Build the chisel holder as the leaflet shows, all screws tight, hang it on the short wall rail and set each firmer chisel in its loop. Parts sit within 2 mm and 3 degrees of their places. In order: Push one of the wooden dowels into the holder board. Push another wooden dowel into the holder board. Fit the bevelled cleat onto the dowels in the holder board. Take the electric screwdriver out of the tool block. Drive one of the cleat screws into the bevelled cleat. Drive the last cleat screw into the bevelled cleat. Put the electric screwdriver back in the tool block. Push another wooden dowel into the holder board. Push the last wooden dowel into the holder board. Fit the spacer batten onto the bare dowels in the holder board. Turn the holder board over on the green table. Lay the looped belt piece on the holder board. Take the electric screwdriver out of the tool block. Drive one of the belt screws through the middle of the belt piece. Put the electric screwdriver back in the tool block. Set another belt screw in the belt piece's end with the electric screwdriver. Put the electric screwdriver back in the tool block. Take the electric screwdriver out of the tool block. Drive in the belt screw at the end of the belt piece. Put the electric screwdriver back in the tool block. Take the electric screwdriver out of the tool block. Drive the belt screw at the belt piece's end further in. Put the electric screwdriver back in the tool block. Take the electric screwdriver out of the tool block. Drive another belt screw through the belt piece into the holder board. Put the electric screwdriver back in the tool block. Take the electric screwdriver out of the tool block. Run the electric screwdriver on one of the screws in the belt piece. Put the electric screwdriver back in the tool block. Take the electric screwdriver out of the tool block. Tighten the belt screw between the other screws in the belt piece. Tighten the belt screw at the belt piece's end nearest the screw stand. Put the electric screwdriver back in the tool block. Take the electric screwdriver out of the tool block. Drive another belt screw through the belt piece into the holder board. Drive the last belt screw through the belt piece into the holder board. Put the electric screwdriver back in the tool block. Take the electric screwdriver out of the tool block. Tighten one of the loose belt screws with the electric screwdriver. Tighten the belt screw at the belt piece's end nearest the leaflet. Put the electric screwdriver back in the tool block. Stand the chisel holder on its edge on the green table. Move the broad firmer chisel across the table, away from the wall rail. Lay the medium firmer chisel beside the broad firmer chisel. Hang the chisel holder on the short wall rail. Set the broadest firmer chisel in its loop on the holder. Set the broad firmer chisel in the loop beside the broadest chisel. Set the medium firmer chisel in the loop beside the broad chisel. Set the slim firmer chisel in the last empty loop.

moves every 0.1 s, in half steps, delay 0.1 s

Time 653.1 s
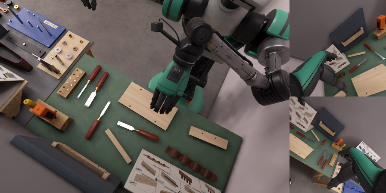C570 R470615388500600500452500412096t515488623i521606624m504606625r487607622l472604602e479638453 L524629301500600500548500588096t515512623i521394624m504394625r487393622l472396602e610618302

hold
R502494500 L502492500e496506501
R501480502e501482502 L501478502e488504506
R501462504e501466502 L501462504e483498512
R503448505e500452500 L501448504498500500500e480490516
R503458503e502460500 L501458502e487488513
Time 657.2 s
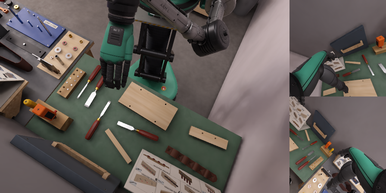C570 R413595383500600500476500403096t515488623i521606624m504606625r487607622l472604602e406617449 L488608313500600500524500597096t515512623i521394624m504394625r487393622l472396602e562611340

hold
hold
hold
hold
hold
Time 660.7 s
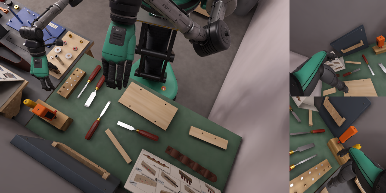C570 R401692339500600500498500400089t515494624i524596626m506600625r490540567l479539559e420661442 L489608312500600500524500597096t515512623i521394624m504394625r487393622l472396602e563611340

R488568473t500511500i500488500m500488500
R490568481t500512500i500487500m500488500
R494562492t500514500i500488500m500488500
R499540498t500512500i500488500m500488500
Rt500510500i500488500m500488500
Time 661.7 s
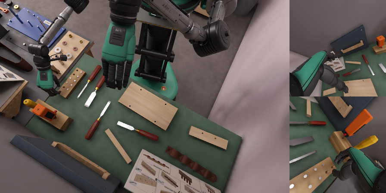C570 R398710334500600500498500400020t515529625i524563626m506565625r490540567l479539559e424666437 L489608312500600500524500597096t515512623i521394624m504394625r487393622l472396602e563611340

Rt500503499i500498499m500497499r500500499
R500502502t500502500i500499500m500499500
R500512502t500501500
R500522502
R500526502
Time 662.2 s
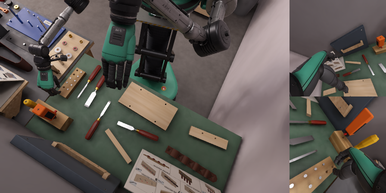C570 R398711334500600500498500400015t515531624i524561625m507562625r490540566l479539559e424666437 L489608312500600500524500597096t515512623i521394624m504394625r487393622l472396602e563611340

R500524502
R500514502
hold
hold
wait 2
R502500499
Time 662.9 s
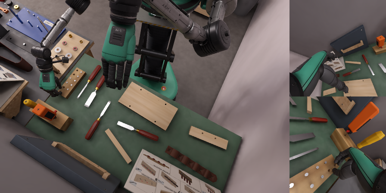C570 R398715334500600500498500400015t515531624i524561625m507562626r490540566l479539559e425667437 L489608312500600500524500597096t515512623i521394624m504394625r487393622l472396602e563611340

hold
hold
R500498500
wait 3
Rt500505500i500495500m500494500
hold
Rt500505500i500494500m500494500
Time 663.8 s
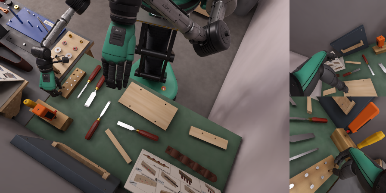C570 R398715334500600500498500400013t515532624i524560626m507560626r490540566l479539559e426667437 L489608312500600500524500597096t515512623i521394624m504394625r487393622l472396602e563611340

Rt500505500i500494500m500494500
Rt500504500i500494500m500494500
Rt500505500
Rt500502499i499498499m500499499
Rr500500498l500500499
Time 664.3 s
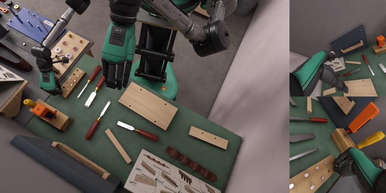C570 R398715334500600500498500400000t515538625i524553626m507552626r490540566l479539559e426667437 L489608312500600500524500597096t515512623i521394624m504394625r487393622l472396602e563611340

hold
Rl500500498
hold
hold
hold
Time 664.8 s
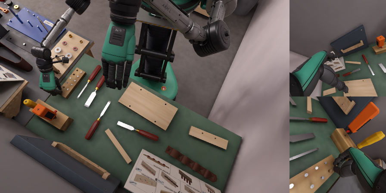C570 R398715334500600500498500400000t515538624i524553626m507552625r490540564l479539557e425667437 L489608312500600500524500597096t515512623i521394624m504394625r487393622l472396602e563611340

hold
hold
R500492500
R500480500
R500468500
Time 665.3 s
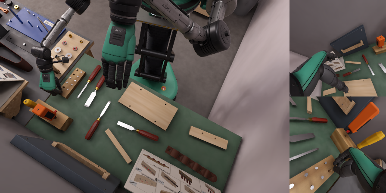C570 R398715334500600500498500400000t515538624i524553626m507552625r490540564l479539557e425667437 L489608312500600500524500597096t515512623i521394624m504394625r487393622l472396602e563611340

R500458498
R500464500
R500480500
hold
hold
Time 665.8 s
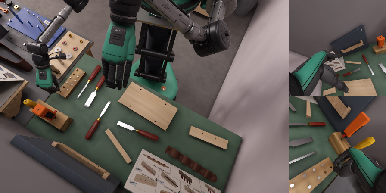C570 R398707334500600500498500400000t515538624i524553626m507552625r490540564l479539557e424665437 L489608312500600500524500597096t515512623i521394624m504394625r487393622l472396602e563611340

hold
hold
R547500503
R591500505
R615500508
R615498508
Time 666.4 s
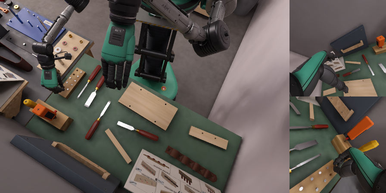C570 R407708334500600500498500400000t515538624i524553626m507552625r490540564l479539557e425666440 L488608312500600500524499597096t515512623i521394624m504394625r487393622l472396602e563611340

R613498508
R614500506
R612500505
R612502505e537530498
R611500507
